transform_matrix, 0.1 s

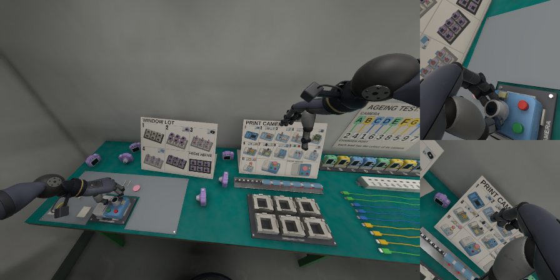R 450 -308 388, 0 0 -100, 100 0 0, 96, tips 15 -12 123, 21 106 124, 4 106 125, -13 107 122, -28 104 102. L 468 367 70, 0 1 -100, -52 86 0, 19, tips 16 -30 124, 23 -64 125, 5 -64 125, -10 -43 56, -22 -42 50. Base. Camera 133 -10 657, 76 -8 -65, -11 -99 0
right matrix: 0.000 1.000 0.001 0.450 1.000 0.000 0.000 -0.308 0.000 0.001 -1.000 0.388; gripper: 0.096; thumb: 0.015 -0.012 0.123; index: 0.021 0.106 0.124; middle: 0.004 0.106 0.125; ring: -0.013 0.107 0.122; little: -0.028 0.104 0.102
left matrix: -0.855 -0.518 0.002 0.468 -0.518 0.855 0.006 0.367 -0.005 0.004 -1.000 0.070; gripper: 0.019; thumb: 0.016 -0.030 0.124; index: 0.023 -0.064 0.125; middle: 0.005 -0.064 0.125; ring: -0.010 -0.043 0.056; little: -0.022 -0.042 0.050
base: 0.000 0.000 0.000

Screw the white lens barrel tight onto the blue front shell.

right matrix: 0.000 1.000 0.000 0.451 1.000 0.000 0.000 -0.308 0.000 0.000 -1.000 0.387
left matrix: -0.991 -0.133 0.001 0.470 -0.133 0.991 0.006 0.366 -0.002 0.005 -1.000 0.068; gripper: 0.004; thumb: 0.018 -0.059 0.112; index: 0.022 -0.050 0.120; middle: 0.005 -0.051 0.119; ring: -0.010 -0.043 0.055; little: -0.021 -0.041 0.051
